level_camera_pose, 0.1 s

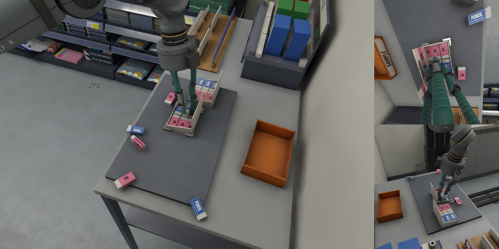R 17 565 525, 16 96 -22, -97 12 -21, 29. Camera 1483, 3 78 62, 100 -4 0
R504641381516596478403512479029

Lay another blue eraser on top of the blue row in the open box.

R505641382517596479403513481026
